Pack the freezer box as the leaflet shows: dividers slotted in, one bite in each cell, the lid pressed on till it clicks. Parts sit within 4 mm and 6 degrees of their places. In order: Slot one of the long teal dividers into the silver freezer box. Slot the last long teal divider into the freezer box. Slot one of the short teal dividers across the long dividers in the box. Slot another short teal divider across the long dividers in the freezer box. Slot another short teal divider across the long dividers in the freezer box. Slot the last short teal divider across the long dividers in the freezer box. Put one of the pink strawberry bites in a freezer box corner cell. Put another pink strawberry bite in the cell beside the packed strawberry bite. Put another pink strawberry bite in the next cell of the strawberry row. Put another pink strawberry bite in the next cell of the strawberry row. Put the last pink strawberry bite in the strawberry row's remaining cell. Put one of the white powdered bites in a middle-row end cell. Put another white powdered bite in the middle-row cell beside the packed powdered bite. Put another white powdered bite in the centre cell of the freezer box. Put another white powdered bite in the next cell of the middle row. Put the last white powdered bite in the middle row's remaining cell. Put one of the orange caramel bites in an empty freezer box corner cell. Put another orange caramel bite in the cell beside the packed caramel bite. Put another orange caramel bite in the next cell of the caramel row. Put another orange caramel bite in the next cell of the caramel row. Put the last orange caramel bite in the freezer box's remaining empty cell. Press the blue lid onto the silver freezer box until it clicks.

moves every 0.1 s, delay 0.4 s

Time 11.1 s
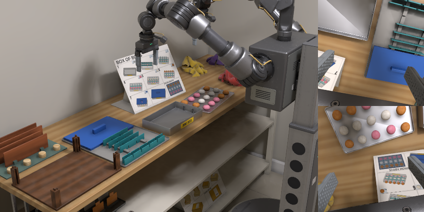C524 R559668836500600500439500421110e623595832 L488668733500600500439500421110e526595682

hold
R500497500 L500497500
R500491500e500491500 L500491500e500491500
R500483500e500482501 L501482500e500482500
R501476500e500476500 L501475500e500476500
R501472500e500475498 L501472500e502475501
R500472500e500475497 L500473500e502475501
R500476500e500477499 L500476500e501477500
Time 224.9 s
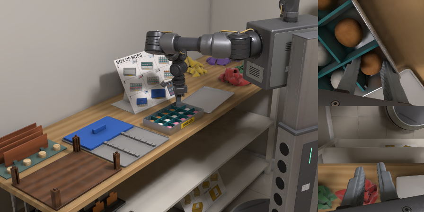C524 R673672838500600500458500409020e732582839 L527743787500600500490500600032e499642744

hold
hold
hold
L500498500
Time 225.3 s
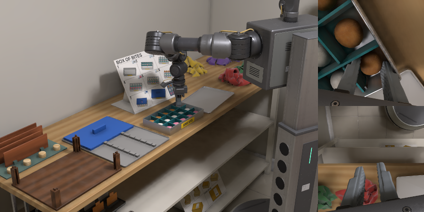C524 R673672838500600500458500409020e732582839 L527743787500600500490500599032e499642744

L500486500
L499473499500499500500
L486471490500496500500
L471477480500492500500
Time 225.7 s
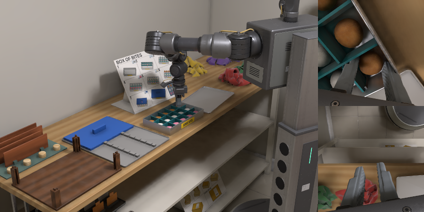C524 R673672838500600500458500409020e732582839 L527743787500600500490500599037e499642744

L459487472500489500500e487488457
L454496469500489500500
L454500469500489500500
L455501469500489500500
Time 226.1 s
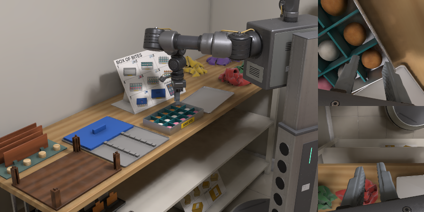C524 R673672838499600500458500409020e732582839 L523734784500600500486500599037e497637740

L454499470500489500500
L454499470500489500500
L454500469500489500500
L454501469499489501500
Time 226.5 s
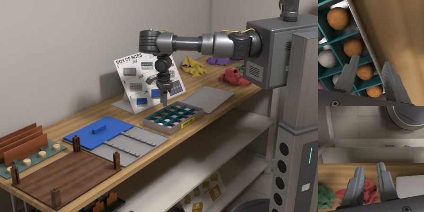C524 R672671838500600500458500409020e732582839 L505732772500600500471500596037e493634722

L455500469499489501500
L454500470500489501500
L455500470500489500500e501498486
L454500470500489500500
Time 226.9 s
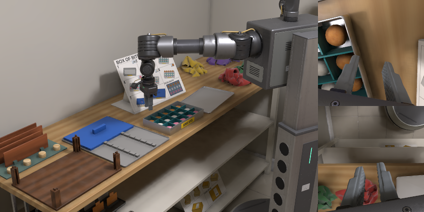C524 R673671838500600500458500409020e732582839 L486732759501600500456500590037e492635706

L454499469500489501500
L454500469500489501500
L454500469500489501500
L455500470500489500500
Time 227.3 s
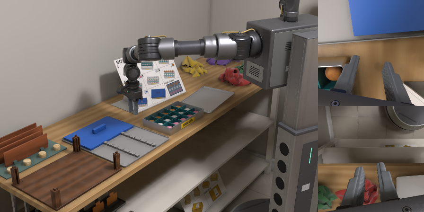C524 R673672838500600500458500409020e732582839 L467732746501600500442500582037e492636698

L455501470499489500500
L457503472499489501500
L466506478499492501500
L476508484500496501500
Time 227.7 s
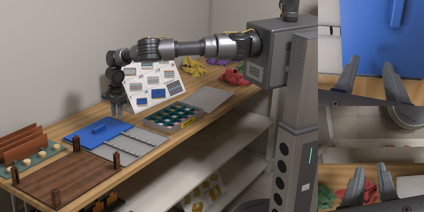C524 R673671838500600500458500409020e732582839 L448732733500600501430500571037e492637698

L487506492500499501500
hold
L499500500
hold
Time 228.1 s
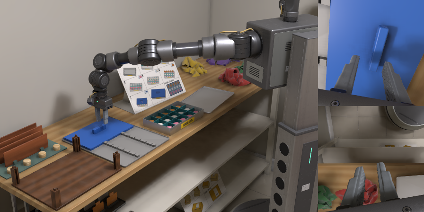C524 R673671838500600500458500409020e732582839 L432733723501600500421500561037e492643712

hold
L500510501
L499520501
L499522501
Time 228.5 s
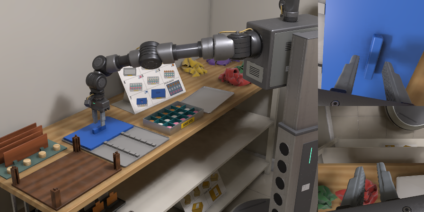C524 R673671838500600500458500409020e732582839 L430734721500600500421500561037e493648717

L499517501
L499510500
hold
L500500500
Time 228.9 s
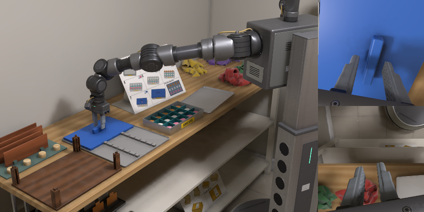C524 R673672838500600500458500409020e732582839 L430740722500600500421500561037e494652719

hold
hold
L500500500500500500463
hold
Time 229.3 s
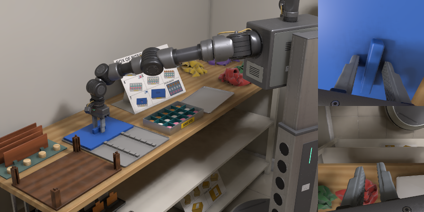C524 R673671838500600500458500409020e732582839 L430743722500600500421500561037e495656720

hold
hold
hold
hold
L500491500
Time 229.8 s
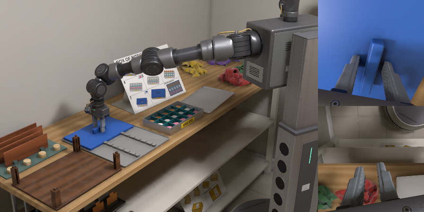C524 R673671838500600500458500409020e732582839 L430743722500600500421500561029e495656720

L500476500
L507470502500499500500
L520473506e492462461
L529477510500500499500e494463448
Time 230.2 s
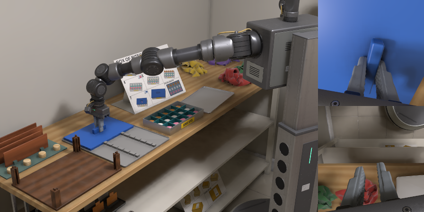C524 R673671838500600500458500409020e732582839 L430743722500600500421500561015e495656720

L536483514e498473448
L546492518
L551497522
L553498522500501499500
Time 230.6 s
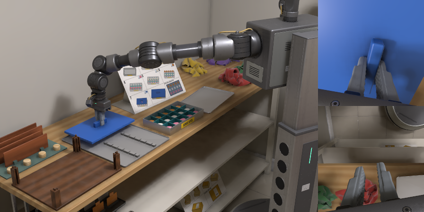C524 R672672838500600500458500409020e732582839 L433734723500600500420500560015e492645712

L554499521
L554500521
L555501521499500499500
L555501520
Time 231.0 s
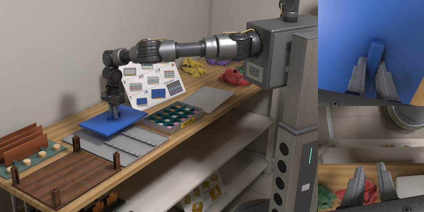C524 R673671838500600500458500409020e732582839 L450729730499600500420500561015e493637693

L555501521499501498500
L555500521499501498500e496498516
L555500521498501498500e496498524
L554500521e496499528
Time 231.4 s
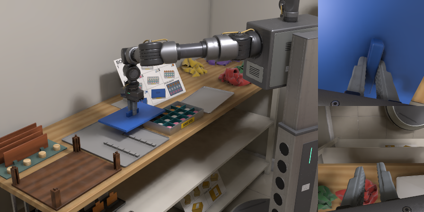C524 R673671838500600500458500409020e732582839 L472729739499600499421500561015e494637688

L554502520e496499532
L554502520499500498500e497501538
L545502517
L536503513499501498500
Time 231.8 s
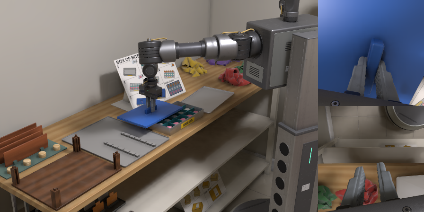C524 R673671838500600500458500409020e732582839 L494729748500600497422501562015e493637694

L522504508
L510502503
hold
hold
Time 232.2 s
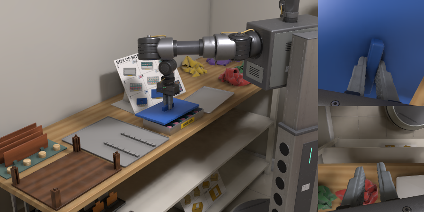C524 R673672838500600500458500409020e732582839 L515730756501600496422503563015e492638708

hold
L500500500
L500502500
L499503499
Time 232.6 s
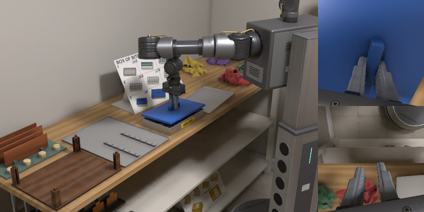C524 R673672838500600500458500409020e732582839 L520731758502600496423504563015e492638712

L499504499
L500504499
L501503498500500501500
L501501496
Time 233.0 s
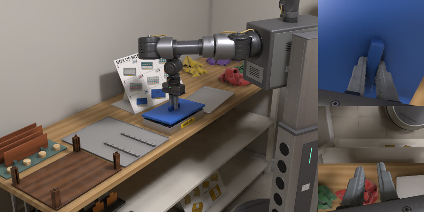C524 R673672838500600500458500409020e732582839 L520731758502600496423504563015e492639712

L500500496
L500500496
L500501498
L500502498501500500500
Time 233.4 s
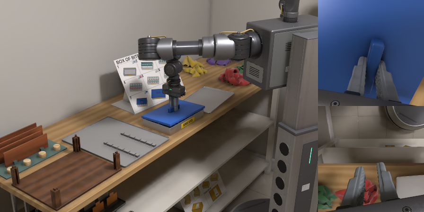C524 R673671838500600500458500409020e732582839 L520733757501600496423504563015e492639712

L500502498502500501500
L500502499502500501500
L500502499502500501500
L500502500
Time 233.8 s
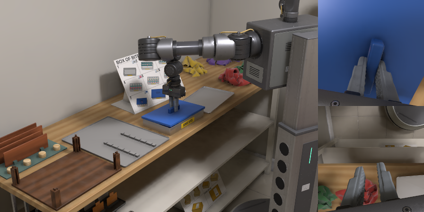C524 R673672838500600500458500409020e732582839 L520733756501600496422503563015e492640711

L500503500
L500504501
L500504500
L500505500500500500500
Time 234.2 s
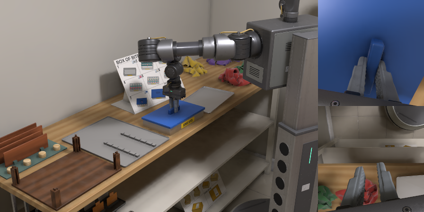C524 R673672838500600500458500409020e732582839 L520734756500600500422500563015e492640709

L500507499
L500509499
L500512499
L500514499
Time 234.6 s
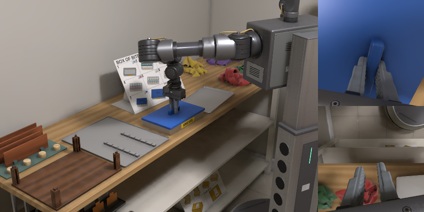C524 R673671838499600500458500409020e732582839 L520735756500600500422500563015e492641709

L500515500
L499501500
hold
hold
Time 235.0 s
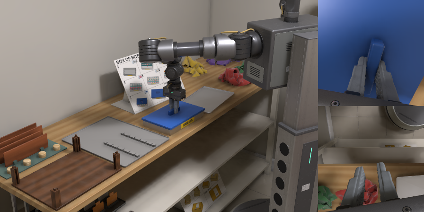C524 R673672838499600500458500409020e732582839 L520736756500600500422500563015e492641709

hold
hold
hold
L500501500500500500520
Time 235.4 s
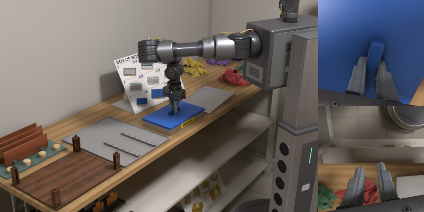C524 R672672838500600500458500409020e732582839 L520736756500600500422500563015e492642709

hold
hold
hold
hold
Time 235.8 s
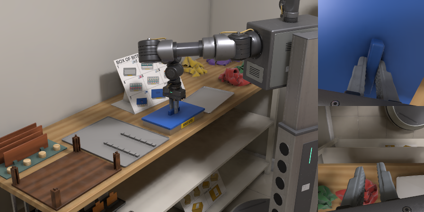C524 R673671838500600500458500409020e732582839 L520736756500600500422500563015e492642709

hold
L500494500
L500480500
L500464500e499481495
L500453500e500468494
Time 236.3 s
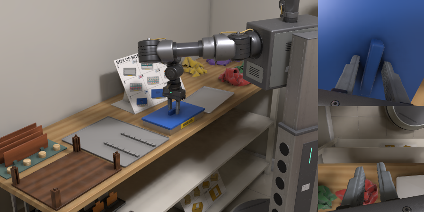C524 R673671838500600500458500409020e732582839 L520736756500600500422500563035e492642710

L500449500e501461495
L501454500e502464496
L501464500e503472498
L500482500e502485500
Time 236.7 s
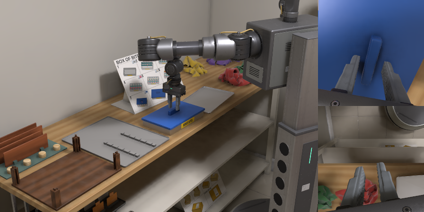C524 R672671838500600500458500409020e732582839 L520728756500600500422500563035e492638708

Le501494501
L499500500
hold
hold
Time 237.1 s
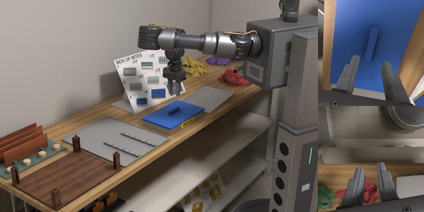C524 R673671838500600500458500409020e732582839 L520710756500600501422499563035e492624706

hold
hold
hold
hold
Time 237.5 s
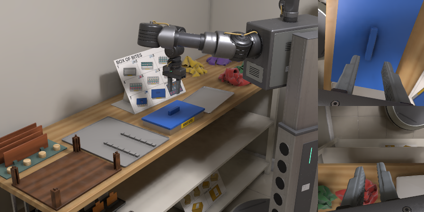C524 R672671838500600500458500409020e732582839 L520708756500600500422500563035e493622706

hold
hold
hold
hold
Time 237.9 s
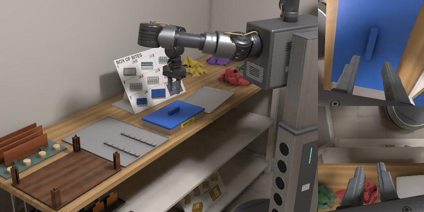C524 R673671838500600500458500409020e732582839 L520708756500600500422500563035e493622706

hold
hold
hold
hold
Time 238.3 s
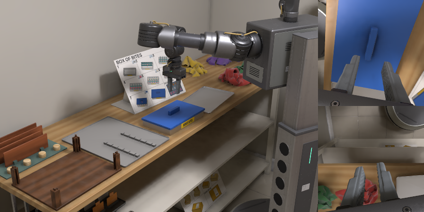C524 R673671838500600500458500409020e732582839 L520708756500600500422500563035e493622706

done
